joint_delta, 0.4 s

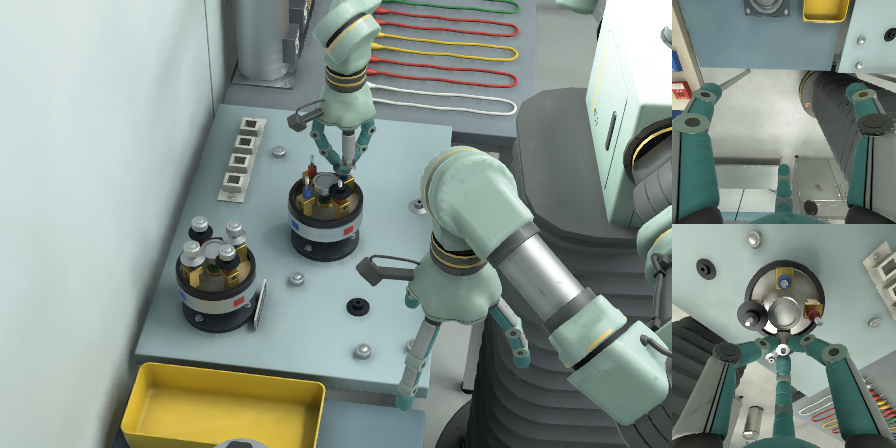R joints 102 28 -106 108 -110 91 -49, 460 -103 152, 0 0 -100, 17 -98 0, 14, tips 0 -16 146, 13 7 147, -14 7 146. L joints 126 78 -95 119 -128 148 -79, 329 412 329, 0 0 -100, 45 -89 0, 142, tips 0 82 147, 71 -41 147, -71 -41 147. Torso joints 386. Base. Camera 429 1178 1266, 2 -71 -70, -100 -5 2

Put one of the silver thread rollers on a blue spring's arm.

R500385544464510531663515t500493500i508505500m494504500 L500500499499500500499500 B500500500
